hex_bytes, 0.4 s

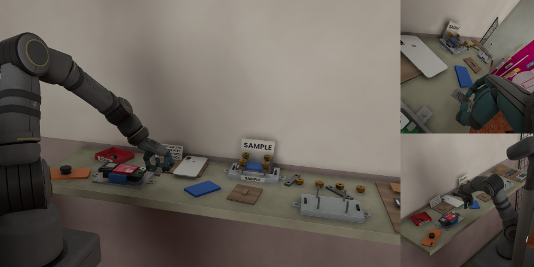R -109 454 1045, 2 99 12, 98 0 -18, 8, tips 14 25 90, 15 53 91, 6 37 55. Base. Camera 512, 1 30 95, 100 -2 0

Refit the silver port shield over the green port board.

95C5C081C7EA80488DEFB800800800800800800800800800800800800
